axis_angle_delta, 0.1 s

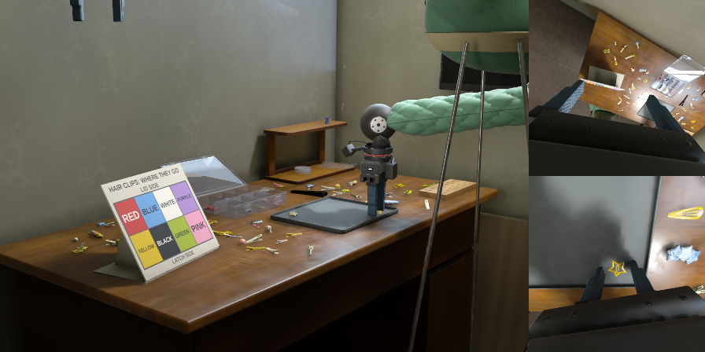R 422 -478 16, 0 0 -100, -2 -100 0, 44. L 849 -6 470, 0 0 -100, 0 -100 0, 110. Base. Camera -112 1153 450, 45 -87 -20, -89 -46 0

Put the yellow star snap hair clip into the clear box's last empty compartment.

right position: 0.0 0.0 -0.1; rotation: 0.74 0.67 0.04 0.1; gripper: 4.1
left position: 0.0 0.0 0.0; rotation: -0.79 0.61 -0.03 0.1
base: 0.0 0.0 0.0
